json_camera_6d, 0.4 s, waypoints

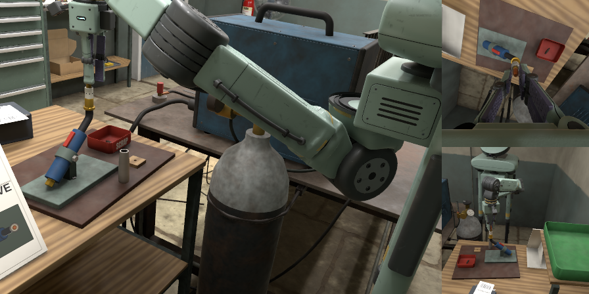R -277 -157 849, -12 90 42, 11 -41 91, 15. Camera 502, 12 -90 -42
{"arm": {"position": [-0.277, -0.157, 0.849], "rotation": [-0.988, -0.150, 0.049, 0.107, -0.411, 0.905], "gripper": 0.015}}

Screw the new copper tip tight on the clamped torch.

{"arm": {"position": [-0.279, -0.159, 0.854], "rotation": [-0.691, 0.233, -0.684, -0.713, -0.372, 0.594], "gripper": 0.015}}
